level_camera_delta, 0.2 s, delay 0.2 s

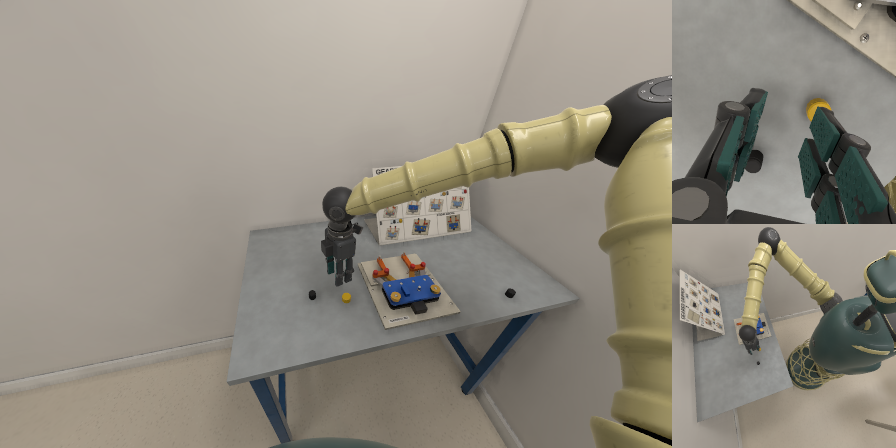R 9 495 466, -1 100 1, 46 1 -89, 40. Base. Camera 577, 0 57 82, 100 0 0

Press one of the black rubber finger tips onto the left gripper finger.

R432524480499499500500 B500500500
